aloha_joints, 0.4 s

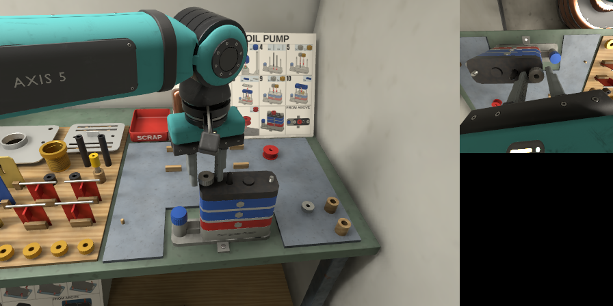R joints 5 -7 102 0 84 -70, 587 -47 155, 0 0 -100, -90 43 0, 35. Camera 337 -333 512, 57 53 -63, 71 -70 5
[0.087, -0.116, 1.783, -0.004, 1.473, -1.218, 0.32]

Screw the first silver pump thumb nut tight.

[0.087, -0.117, 1.783, -0.003, 1.473, -2.226, 0.32]
